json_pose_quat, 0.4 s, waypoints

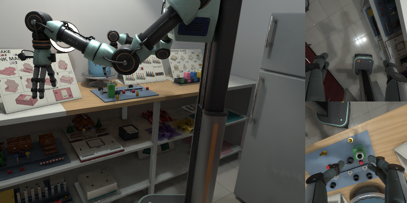R 413 -376 156, 0 -1 -100, 98 21 0, 55, tips 0 -37 145, 12 36 147, -12 36 147. L 590 199 218, 0 -1 -100, 0 -100 1, 126, tips 0 75 145, 12 -74 147, -12 -74 147. Base. Camera 245 1029 466, -6 -95 -32, -100 5 6
{"right": {"position": [0.413, -0.376, 0.156], "rotation": [0.002, 0.627, 0.779, -0.002], "gripper": 0.055, "thumb": [0.000, -0.037, 0.145], "index": [0.012, 0.036, 0.147], "middle": [-0.012, 0.036, 0.147]}, "left": {"position": [0.590, 0.199, 0.218], "rotation": [0.003, 1.000, 0.000, -0.001], "gripper": 0.126, "thumb": [0.000, 0.075, 0.145], "index": [0.012, -0.074, 0.147], "middle": [-0.012, -0.074, 0.147]}, "base": [0.000, 0.000, 0.000]}

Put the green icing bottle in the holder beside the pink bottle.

{"right": {"position": [0.412, -0.379, 0.155], "rotation": [0.001, 0.627, 0.779, 0.000], "gripper": 0.056}, "left": {"position": [0.588, 0.196, 0.220], "rotation": [0.000, 1.000, 0.000, -0.001]}, "base": [0.004, 0.011, 0.023]}
